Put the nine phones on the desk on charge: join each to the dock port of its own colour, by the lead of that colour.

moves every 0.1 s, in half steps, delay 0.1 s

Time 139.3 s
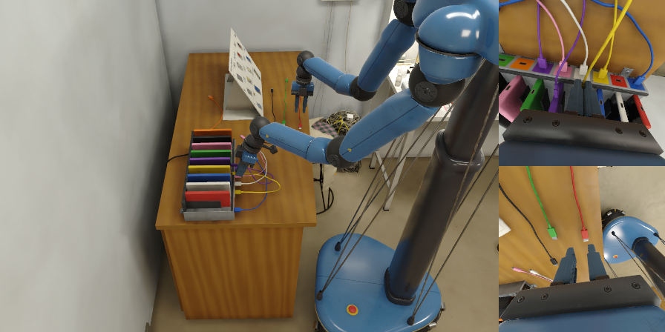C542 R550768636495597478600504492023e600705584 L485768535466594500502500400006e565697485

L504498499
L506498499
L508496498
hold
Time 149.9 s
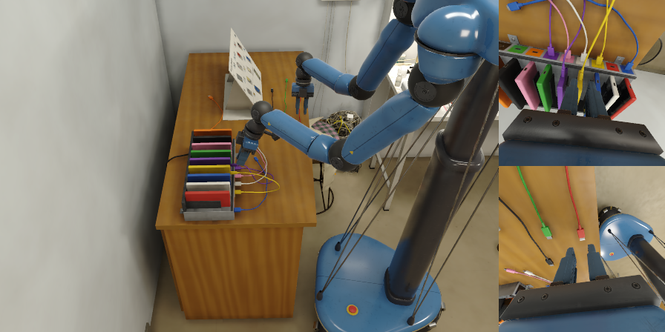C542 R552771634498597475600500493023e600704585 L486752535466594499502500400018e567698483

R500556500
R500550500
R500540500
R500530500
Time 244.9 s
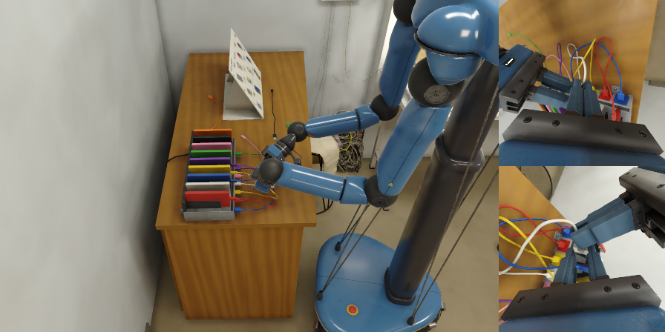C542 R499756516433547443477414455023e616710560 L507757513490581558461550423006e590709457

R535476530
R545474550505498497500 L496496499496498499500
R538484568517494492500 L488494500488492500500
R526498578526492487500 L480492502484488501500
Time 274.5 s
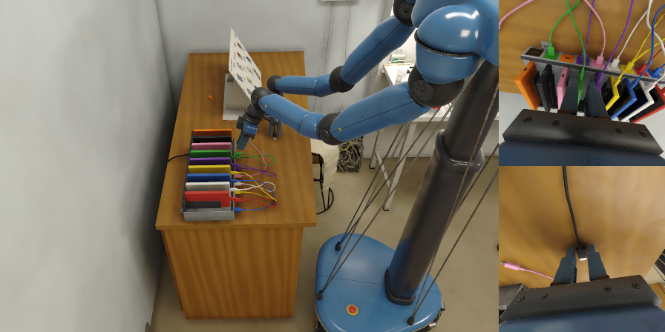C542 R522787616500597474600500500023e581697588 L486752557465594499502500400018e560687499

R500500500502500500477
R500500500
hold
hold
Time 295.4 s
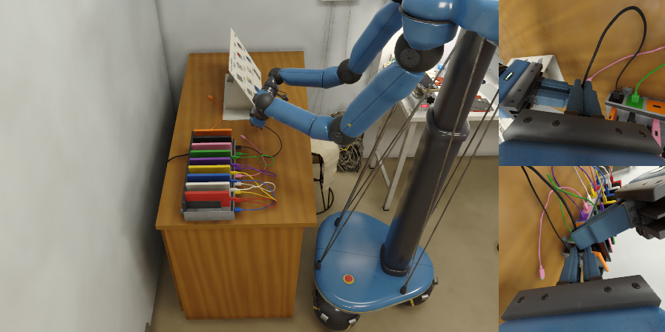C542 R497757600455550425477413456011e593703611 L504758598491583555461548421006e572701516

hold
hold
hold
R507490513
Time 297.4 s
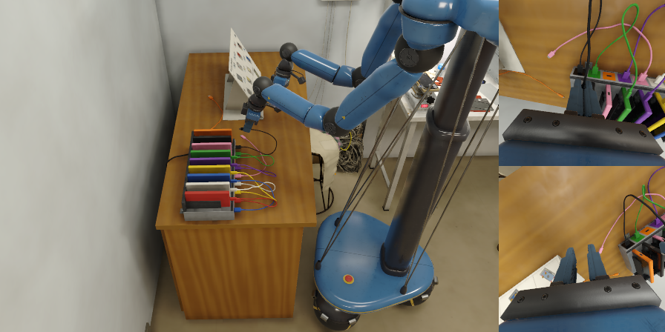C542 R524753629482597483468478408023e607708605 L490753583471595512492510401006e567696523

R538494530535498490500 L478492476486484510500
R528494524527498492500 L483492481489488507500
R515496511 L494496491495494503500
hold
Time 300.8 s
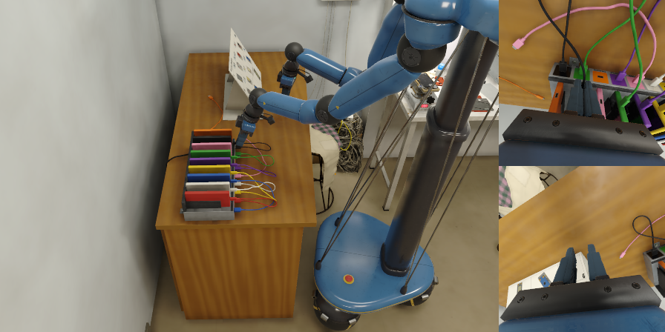C542 R532751635488599504469500405023e611709602 L484767579466594498502499400006e560690529

L481498498501498504500
L487498499502498501500
L492498500
L494498499500500502500
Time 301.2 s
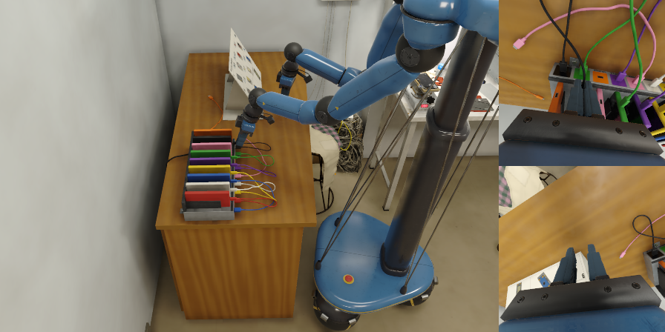C542 R531752635488599504469500405023e610709602 L484767579466594499502500400006e561691528

hold
R500500500
L489498498
L487498499
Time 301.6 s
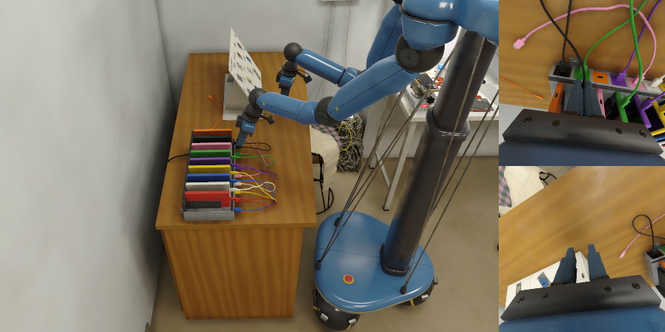C542 R531752635488599504469500405023e610709602 L484767579467594499502500400006e561691528

L487498499
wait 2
L492502500
L496506499
L498506499
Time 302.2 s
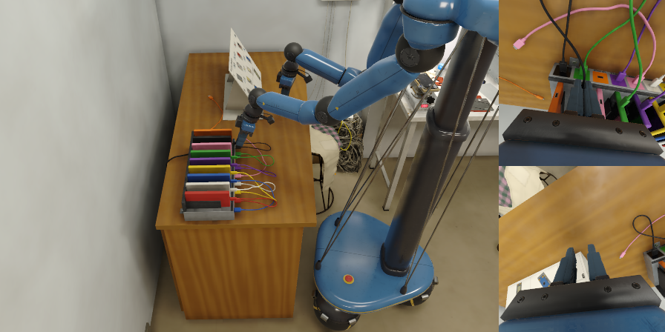C542 R532752635488599504469500405023e610709602 L484767579466594499502500400006e561691528

hold
hold
hold
L500498500
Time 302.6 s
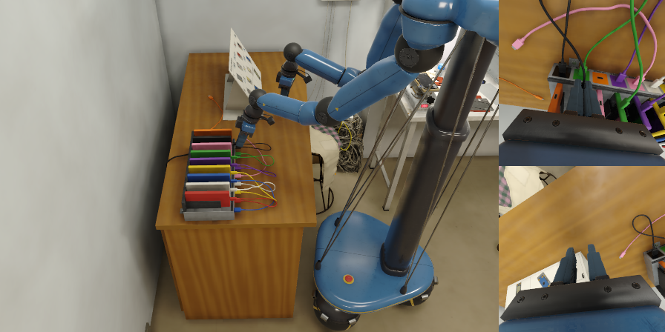C542 R531752635489599504469500405023e610709602 L484768579466594499502500400006e561691528

L504494501
L506494501
L508496500
hold
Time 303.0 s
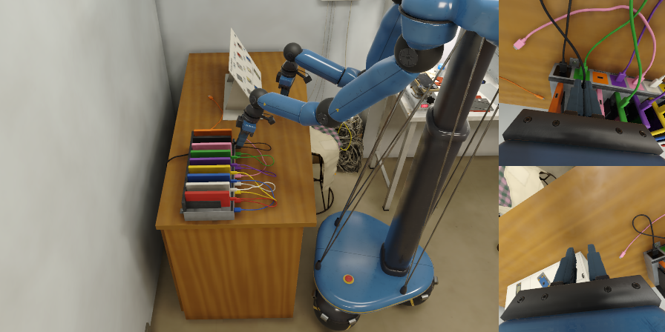C542 R531752635489599504469500405023e610709602 L484767579466594499502500400006e562692527

hold
hold
hold
L498500500
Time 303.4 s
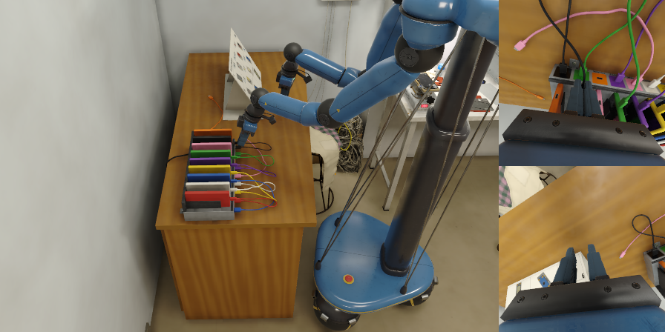C542 R531752635489599504469500405023e610709602 L485767579466594499502500400006e563692527

L496498499
L496498499
L496500499
L494500499
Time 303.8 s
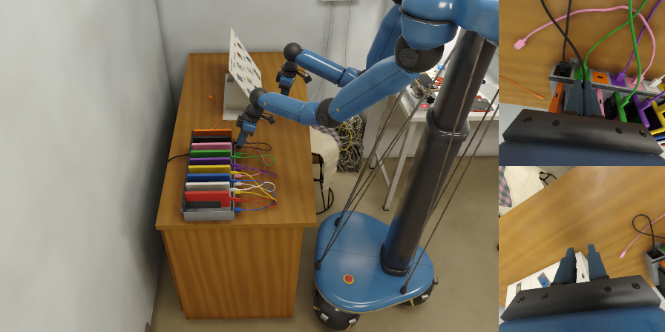C542 R531752635489599504469500405023e610709602 L484767579466594499502500400006e562692528

L494500499
L492498500500500502500
L490498500
L485498499501500504500
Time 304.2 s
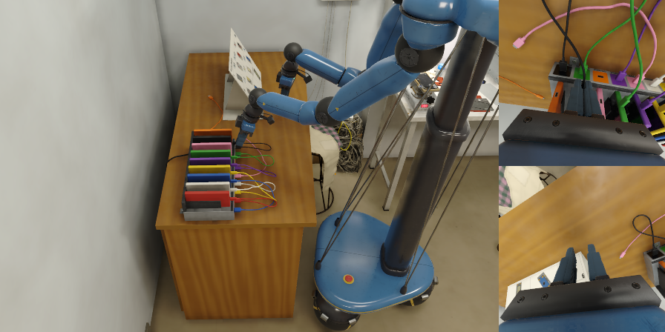C542 R531752635488599504469500405023e610709602 L483767579466594499502500400006e561691528

L482498500
L477498499499500506500
L475498500
L477498499
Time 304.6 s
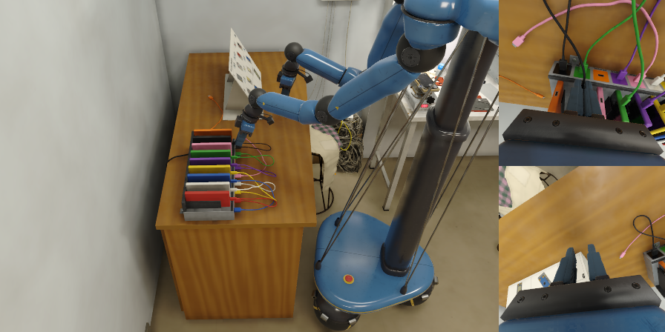C542 R532752635488599504469500405023e611709602 L482767579464593499502499400006e560690529

L482500500
hold
L482500500
L490498500500500502500
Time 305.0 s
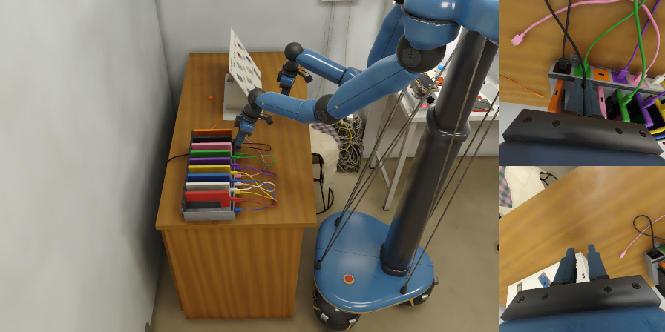C542 R532752635488599504469500405023e610709602 L482767579465594499502499400006e559690529

L498498500502500500500
L500498500
L502500500500500500500
L502500500
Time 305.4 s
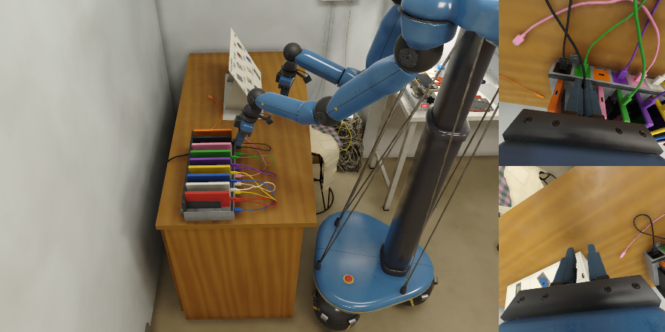C542 R531752635489599504469500405023e610709602 L482767579466594499502500400006e560691528

hold
L498500500
L496500501
hold
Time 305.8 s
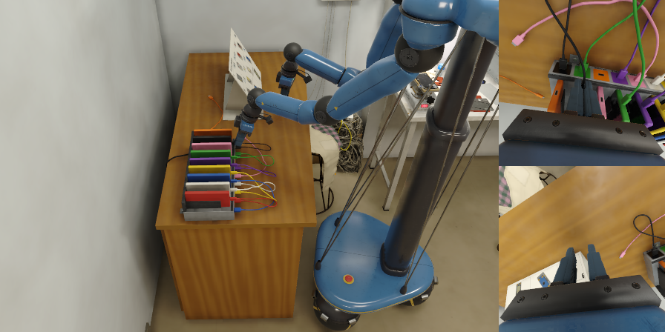C542 R531752635489599504469500405023e610709602 L482767579466594499502500400006e560690528

hold
hold
L498500500500500500512
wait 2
L498500499
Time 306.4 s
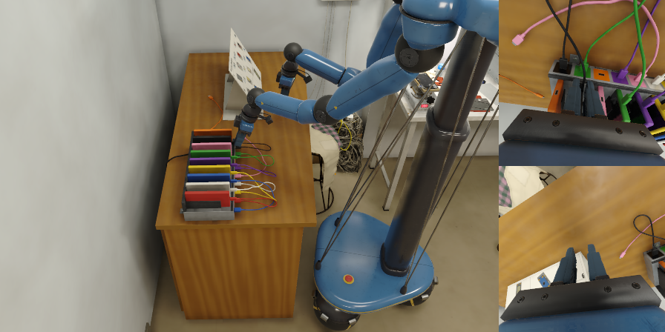C542 R531752635489599504469500405023e610709602 L482767579466594499502500400018e560690529

hold
hold
L504480501
L511448502
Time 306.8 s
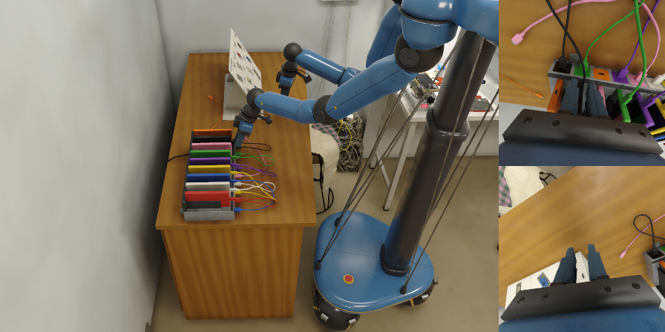C542 R531752635489599504469500405023e610709602 L482765579466594499502500400018e560691528

R498494500 L513420503
R494484501501500504500 L507406504499500502500
R489472505504500507500 L496400509497500505500
R483462506505500511500 L484400512497500505500
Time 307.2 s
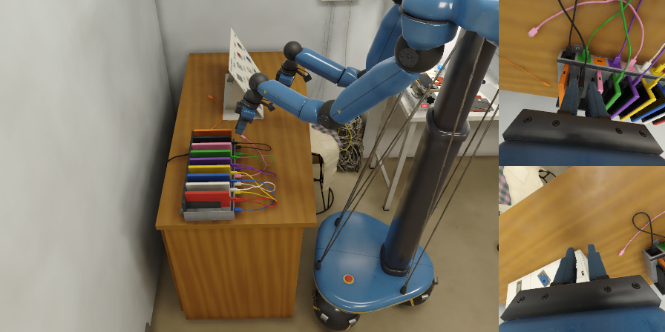C542 R530749635486599505469501405023e610709602 L483746580464593499502499400018e563693527

R477454508505500513500 L477398516498498507500
R477454508503500514500 L475398516498498509500
R479454507503500514500 L477400514500500508500
R481452509505500513500 L478400511500500508500
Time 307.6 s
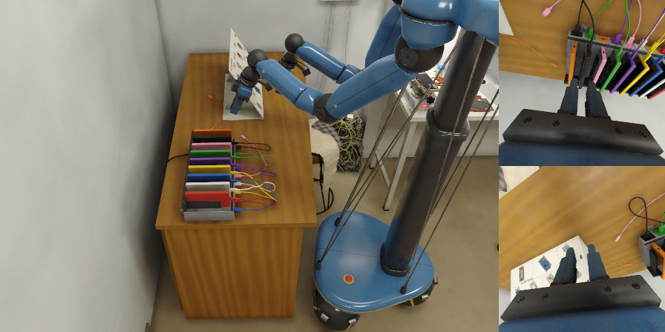C542 R525739637476597508469500405023e609708603 L478724583459591498502499400018e559688531

R481452507506500515500 L478398511500500510500
R481452507506502515500 L480396513500502510500
R481452507505502513500 L482400510502500510500
R483454506503500514500 L484408510502500510500
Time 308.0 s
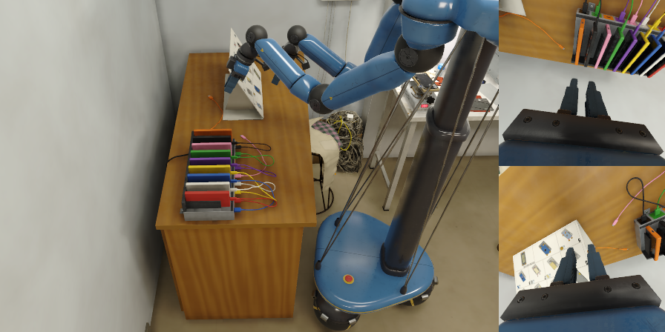C542 R521728639466593512468501405023e607708604 L474701586452588499502500400018e555682536

R487468505502500510500 L489432507502500508500
R495486503 L494466501
R500496500500500502500
hold
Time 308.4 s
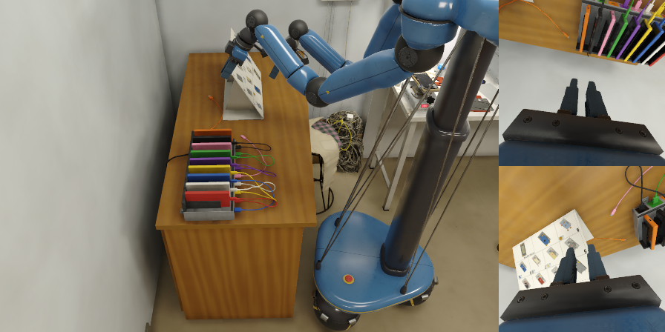C542 R519723639461591513468500405023e607708604 L472692587449586500502501400018e553679538

hold
B502499504
B508498516
B516496533
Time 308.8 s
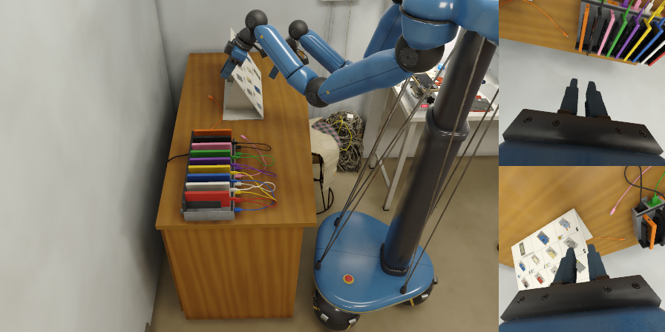C542 R517723638461591513470500405023e604708604 L471692584449586498504501400018e552680537

B523495546
B526495552
B526495552
B522495546
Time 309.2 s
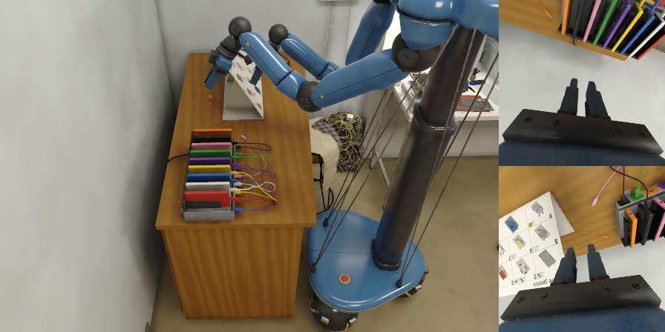C542 R492724623460591507484500401023e585708603 L454693563450586491519501402018e543680529

B515496533
B507499516
hold
hold
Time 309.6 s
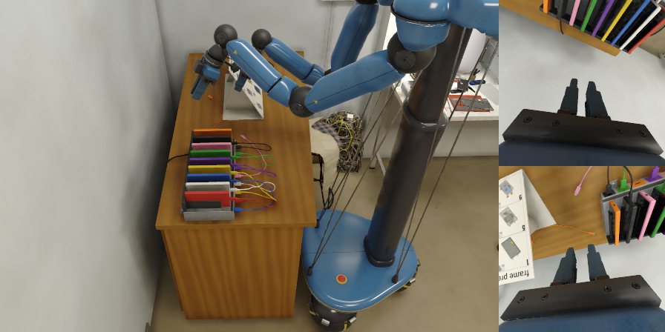C542 R483724616459591504491500400023e577708602 L450693554451586488525501403018e540680525

hold
hold
L496504500
hold
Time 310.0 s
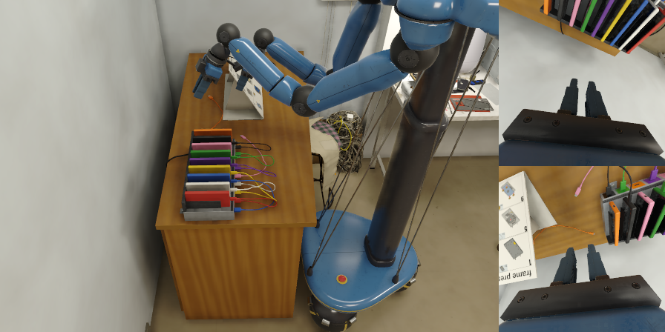C542 R484724616459591504491500400023e577708602 L450692554450586488525501403018e540680525

hold
hold
hold
R500504500 L500504500
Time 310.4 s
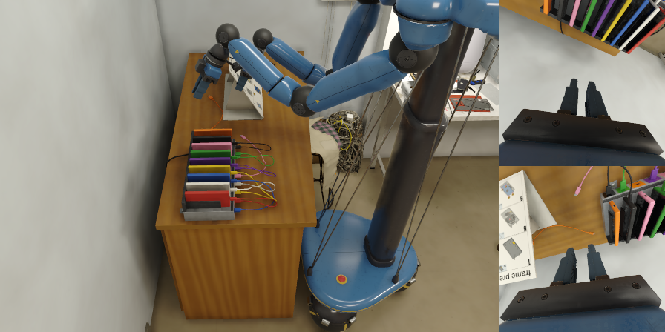C542 R484723616459591504490500400023e577708602 L450692554450586488525501403018e540680525

R498514500e500512500 L498514500e500512500
R500524500e500526500 L500524500e500526500
R500532500e498536500 L500532500e500536500
R500540500e500540500 L500540500e500540500
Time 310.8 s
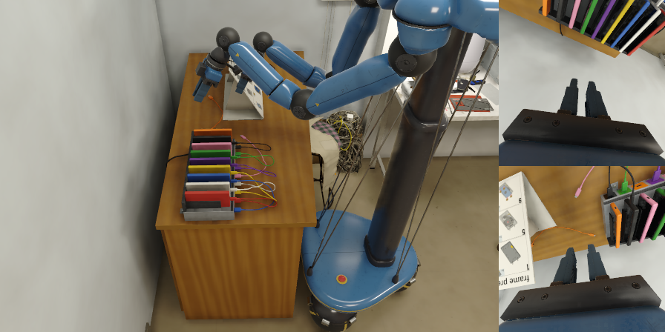C542 R484729616459591504491500400023e577713602 L450698554450586488525501403018e540685525

R502548500e504542500 L500548500e502544498
R502550500e506542500 L502550500e504544498
R500544500e502540500 L502544500e502542498
R500538500e500540500 L500540500e500540500
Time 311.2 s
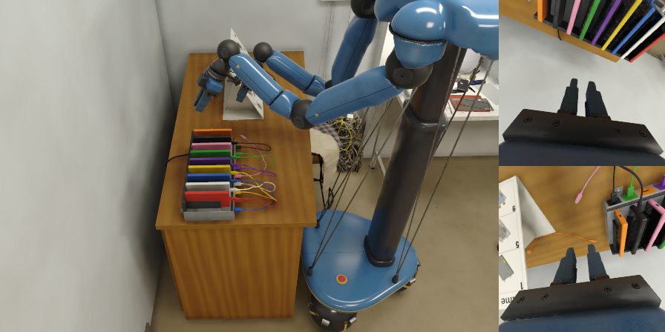C542 R484739616459591504491500400023e578722602 L450708554450586488525501403018e541694525

R500538500e500540500 L500540498e500540500
R500538500e498540500 L500538498e500540500
R500538500e498540500 L500538500e500540500
R500536500e498540500 L500538500e500540500
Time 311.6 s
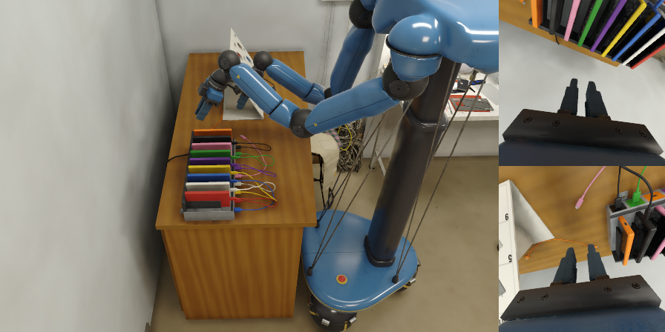C542 R484748616459591504490500400023e578731602 L450717554450586488525501403018e541703525

R500538500e500540500 L502540500e500540500
R500538500e500540500 L502536500e500540500
R500540500e500540500 L500538500e500540500
R500538500e500540500 L500540500e500540500
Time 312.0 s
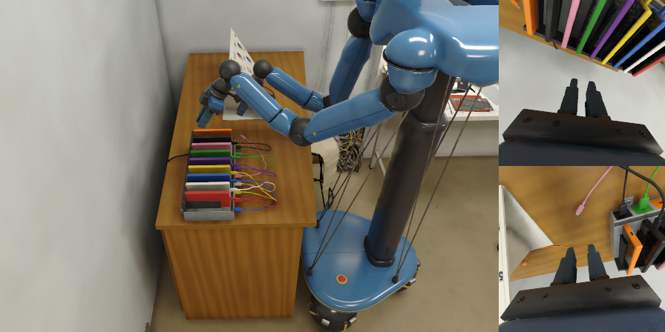C542 R484757616459591504490500400023e578740602 L450726554450586488525501403018e541712525

R500538500e500540500 L500540500e500540500
R500538500e500540500 L500538500e500540500
R502540500e500540500 L500538500e500540500
R502540498e502540500 L502540500e500540500
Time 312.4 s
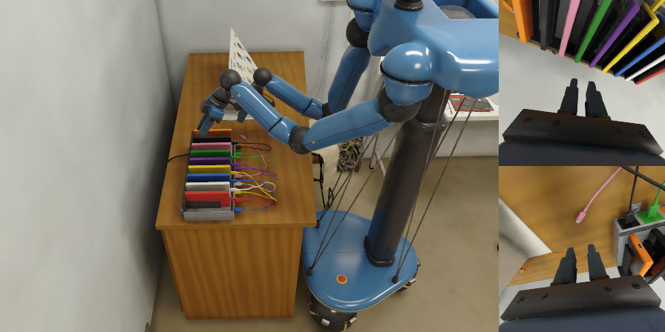C542 R484766616459591504490500400023e578749602 L450735554450586488525501403018e541721525

R500538498e500540500 L502540500e500540500
R500538500e498540500 L500538500e500540500
R500534500e498540500 L500534500e498538502
R500526500e494538502 L500526500e496534502
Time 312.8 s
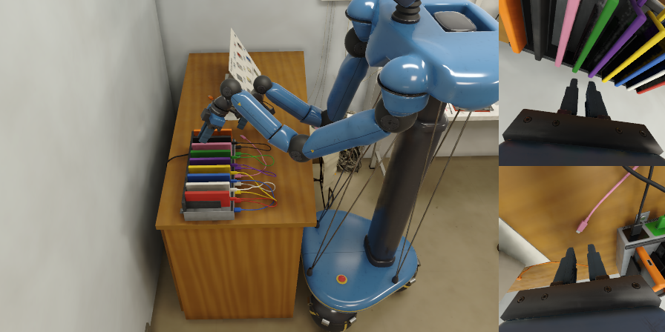C542 R484774616459591504490500400023e578758602 L450743554450586488525501403018e541730525

R500514500e496524500 L500514500e496522502
hold
hold
R502502500
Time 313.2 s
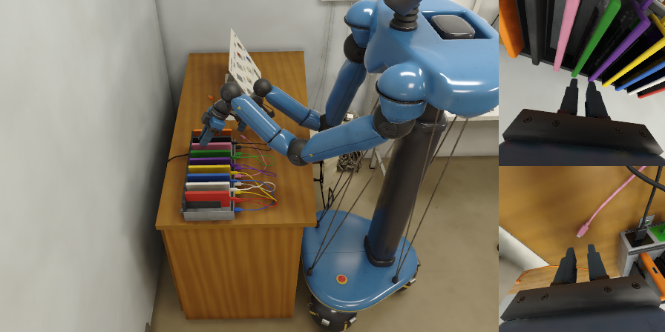C542 R484776616459591504490500400023e577761602 L450745554450586488525501403018e540732525

hold
hold
R472500496502486494497
R446498492504472488500
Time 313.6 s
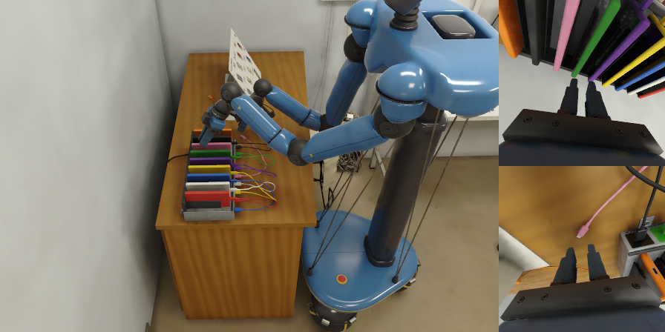C542 R482776616460592503495501400023e574760602 L450745554450586488525501403018e540732525

R436496490504466486500
R436496490504466486500
R438494490504466486500
R440492490504464486500
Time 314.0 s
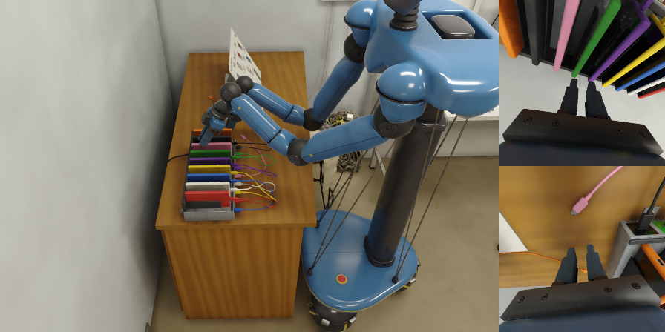C542 R467775614471596497521503402020e556754605 L450745554450586488525501403018e540732525

R440490492504464486500
R440490492504466488500
R444490492504466490500
R444488492504464490500
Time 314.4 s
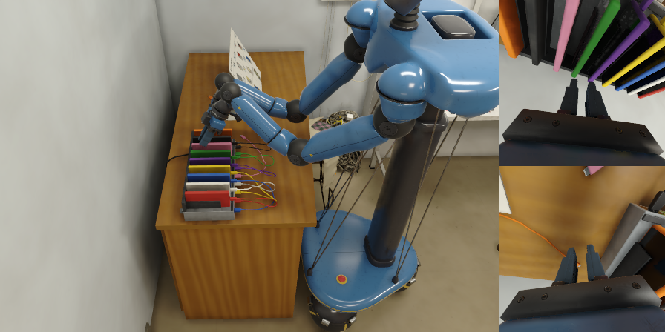C542 R454774612482598494547503412020e539743606 L450745554450586488525501403018e540732525

R446486490504464490500
R448484490504466490500
R448484492504464492500
R450484492504464494500
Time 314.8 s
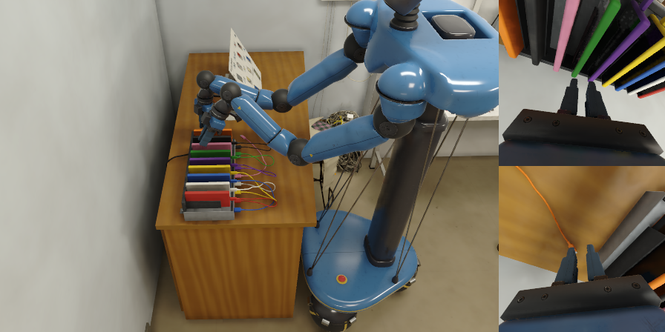C542 R442771610492599493570500428020e525729606 L450745554450586488525501403018e540732525

R452482492504464496500
R454482492504466498500
R472488494502480500500
R492496498500494500500
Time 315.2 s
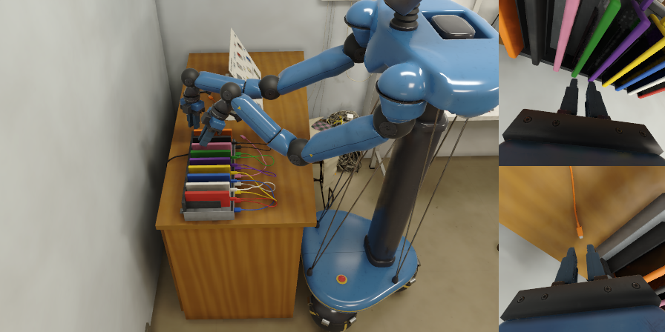C542 R433767608496600494584500446020e515715605 L450745554450586488525501403018e540732525

R500500500
hold
R502504500
R502530500
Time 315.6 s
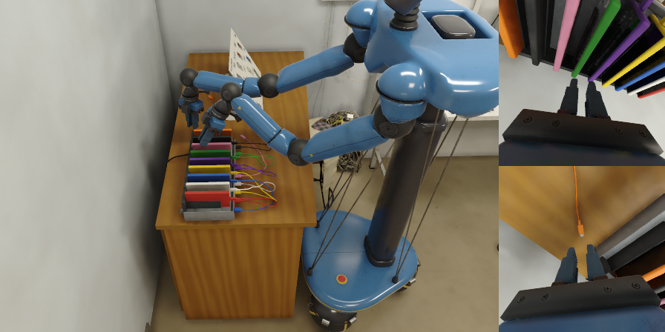C542 R433768608496600494584500446020e515715605 L450745554450586488525501403018e540732525

R502556498
R502562498
R500556500502502502500
R500544500
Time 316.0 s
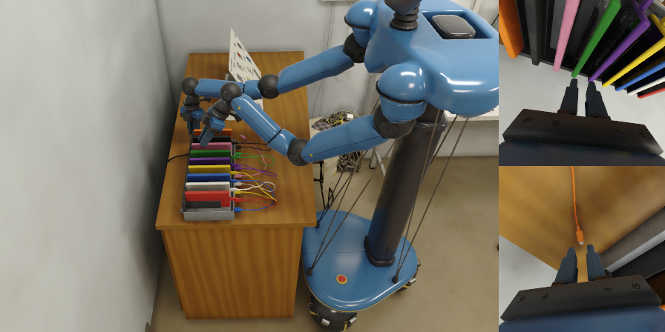C542 R433780608496600494584500445020e515716605 L450745554450586488525501403018e540732525

R502534500
R500524500
R500518500
R500510500
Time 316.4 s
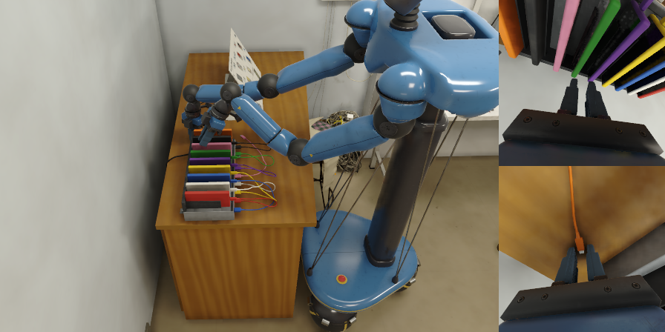C542 R433787608496600495584501445020e515715605 L450745554450586488525501403018e540732525

hold
hold
R502498500500500500480
hold
R500500500
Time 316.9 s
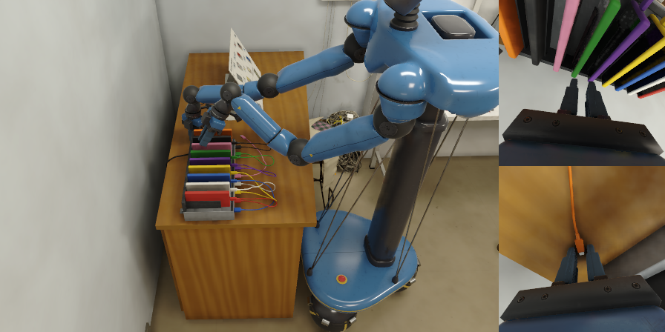C542 R434787608496600495584501445020e515715605 L450745554450586488525501403018e540732525

hold
hold
hold
R500498500
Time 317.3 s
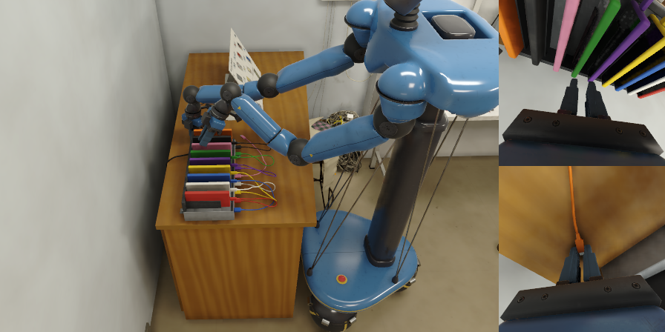C542 R433787608496600495584501445011e515715605 L450745554450586488525501403018e540732525

R502490502
R504480504
R506470508
R506464508
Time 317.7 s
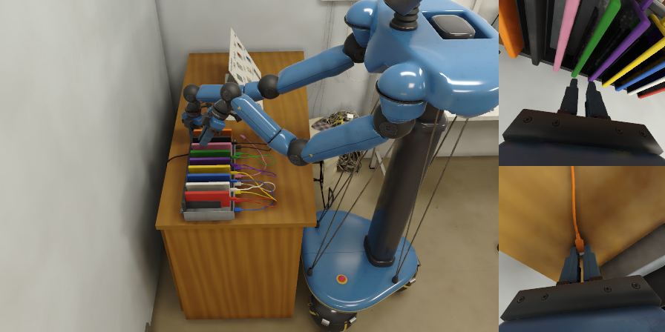C542 R434784609496600495584501445011e516717605 L450745554450586488525501403018e540732525

R506476506
hold
hold
hold
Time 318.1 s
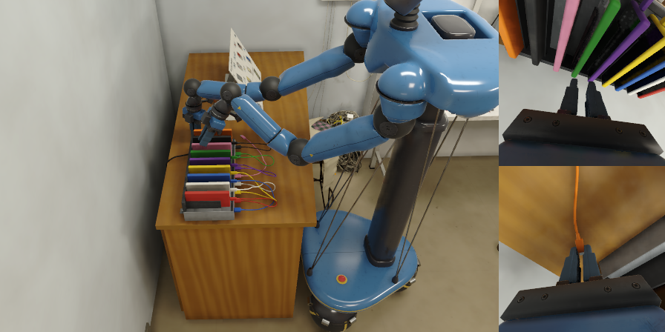C542 R435780610496600495584501445011e517719606 L450745554450586488525501403018e540732525

hold
hold
R520486502500506498500
R542476506500512496500
R560476510500514496500
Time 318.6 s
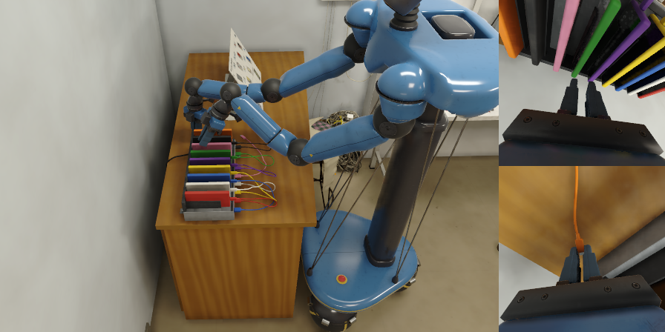C542 R439778610497600495581500442011e521724606 L450745554450586488525501403018e540732525

R568476514502516498500
R566482516502516500500
R558488514502512500500
R534494508500508498500
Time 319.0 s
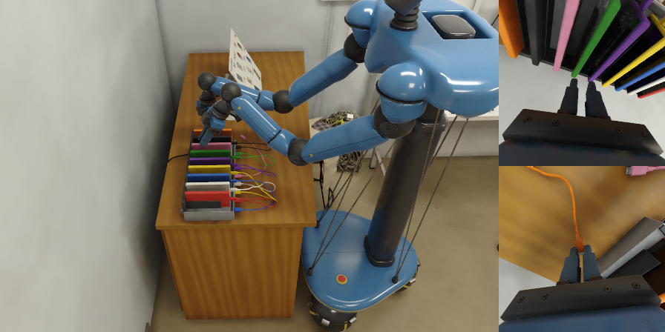C542 R453773613496600496574501433011e532737606 L450745554450586488525501403018e540732525

R512498504
hold
R500500500
hold
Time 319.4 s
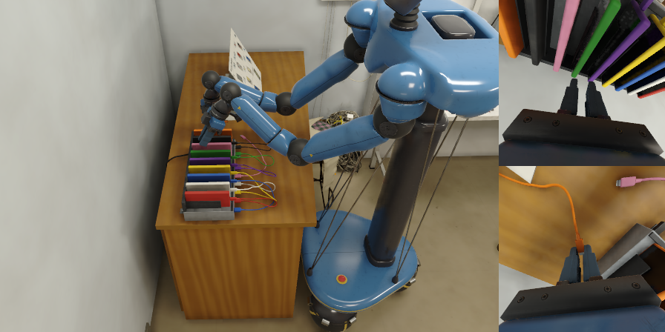C542 R454773614497600496573500432011e532737607 L450745554450586488525501403018e540732525

hold
hold
R500500500 L500494500
Re504494498 L500488500e500490500
Re506486498 L500482500e500482500
